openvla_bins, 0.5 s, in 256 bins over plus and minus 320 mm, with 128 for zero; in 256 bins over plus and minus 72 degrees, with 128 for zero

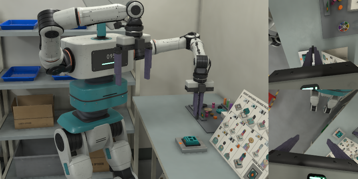R -4 -41 1228, -2 95 31, 78 -18 60, 128. L 310 115 1586, -2 95 33, 99 -3 14, 9. Base. Camera 1514, 1 -95 -31

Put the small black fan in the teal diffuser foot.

128 128 128 128 128 128 255 119 150 97 128 128 128 0 128 128 128
